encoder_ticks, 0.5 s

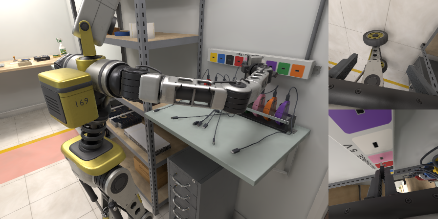R joints 75 60 -73 65 -9 35 1, 662 -344 1183, 78 62 0, 0 0 -100, 8. L joints 23 41 -108 46 -43 27 -133, 145 336 523, -23 -31 -92, 96 -24 -16, 110. Torso joints 467. Base. Camera -333 -665 1408, 68 59 -43, 64 -77 -3
2904,2732,1216,2782,1943,2450,2060,8,2311,2510,814,2574,1559,2357,535,110,467,0,0,2048

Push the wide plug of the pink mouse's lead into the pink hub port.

2919,2666,1215,2670,1932,2492,2055,0,2312,2507,814,2568,1560,2362,535,110,467,0,0,2048
